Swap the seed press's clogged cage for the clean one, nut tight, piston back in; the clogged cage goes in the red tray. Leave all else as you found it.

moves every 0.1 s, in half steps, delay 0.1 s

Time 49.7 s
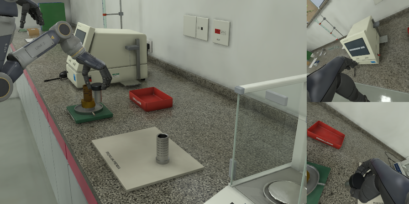C520 R447593548499600500599501513040t515521624i521576625m504577625r488570622l473572609e378572487 L361544637500600500452500412096t515512623i521394624m504394625r487393622l472396602e359540558

R537538415501516498500
R537538415498516499500
R537538415498516499500
R535540418500516500500
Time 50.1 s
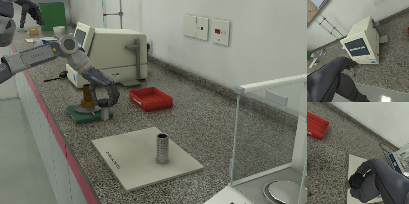C520 R456603529499600500600501501040t515521624i521576625m504577626r488570622l473572609e369568481 L361544637500600500452500412096t515512623i521394624m504394625r487393622l472396602e359540558

R532538426501516498500t501527492
R523532444499516497500
R512522465498514499500
R505508484500510500500
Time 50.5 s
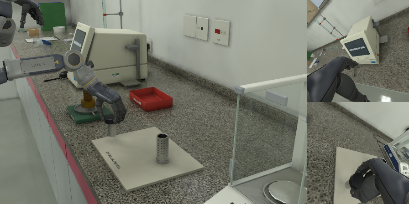C520 R463612515500600501599500489040t515521624i521576625m504577626r488570622l473572609e366567482 L361544637500600500452500412096t515512623i521394624m504394625r487393622l472396602e359540558

hold
hold
hold
R496496500
